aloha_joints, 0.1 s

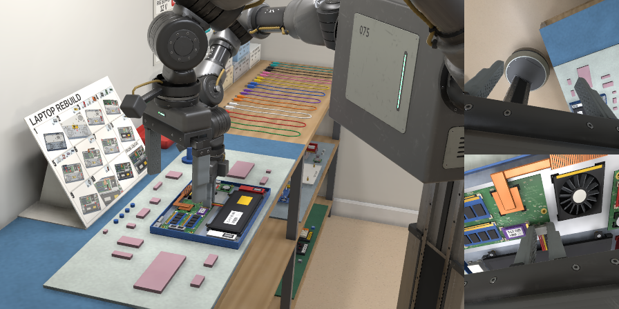R joints 69 73 -115 117 -50 -24 -19, 300 -453 38, 0 0 -100, -57 -82 0, 17. L joints 133 6 -138 100 -42 35 -159, 530 124 371, 0 0 -100, 34 -94 0, 110. Torso joints 842. Base. Camera 742 982 766, -31 -88 -37, -95 31 4
[2.313, 0.109, -2.404, 1.748, -0.741, 0.613, -2.782, 1.00, 1.206, 1.267, -2.013, 2.041, -0.874, -0.427, -0.328, 0.15, 0.842, 0.000, 0.000, 0.000]

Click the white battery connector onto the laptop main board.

[2.313, 0.108, -2.404, 1.747, -0.741, 0.614, -2.782, 1.00, 1.207, 1.267, -2.012, 2.043, -0.878, -0.427, -0.324, 0.00, 0.841, 0.000, 0.000, 0.000]
